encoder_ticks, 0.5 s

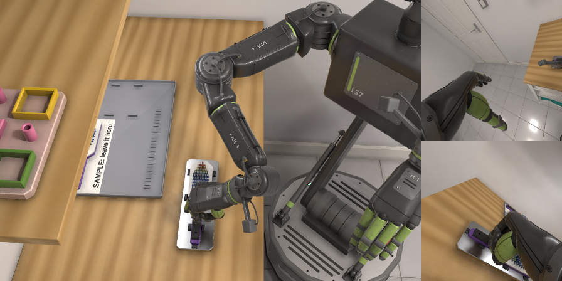R joints 86 20 -100 89 43 -103 119, 570 -147 46, 15 -17 -97, 63 -74 22, 0, tips 21 44 80, 17 46 124, 6 43 75, -10 40 66, -22 39 60. L joints 117 49 -76 105 86 -98 56, 463 202 351, 0 0 -100, -100 0 0, 96, tips 15 12 123, 21 -106 124, 4 -106 125, -13 -107 122, -28 -104 102. Torso joints 343. Base. Camera 938 279 1087, -43 -44 -79, -70 71 -1
3026,2276,905,3063,2534,872,3401,0,21,44,80,17,46,124,6,43,75,-10,40,66,-22,39,60,3385,2602,1181,3248,3023,933,2683,96,15,12,123,21,-106,124,4,-106,125,-13,-107,122,-28,-104,102,343,0,0,2048

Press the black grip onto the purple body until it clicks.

3020,2269,885,3048,2535,893,3411,0,21,44,80,18,49,125,6,43,74,-10,40,66,-22,39,60,3384,2598,1179,3241,3021,934,2679,96,15,12,123,21,-106,124,4,-106,125,-13,-107,122,-28,-104,102,342,0,0,2048
